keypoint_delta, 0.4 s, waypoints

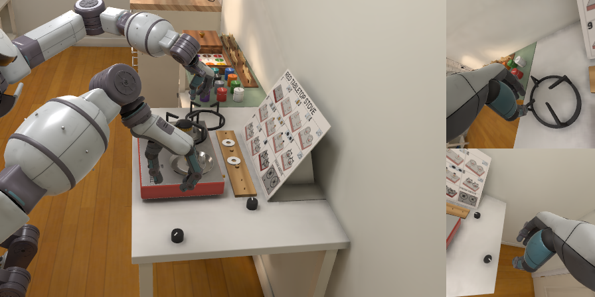R -72 605 810, 0 100 0, 98 0 -18, 43, tips 22 26 153, 33 90 154, 9 89 154. L -45 744 1560, -20 97 17, -64 0 -77, 24, tips 22 -36 153, 34 -80 155, 9 -80 154. Base. Camera 843, 4 53 84, 100 -8 0

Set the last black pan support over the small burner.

R500500500504500499495500501t500501500i500500500 L500529500498500495503500502t500500500i500501500 B500500500
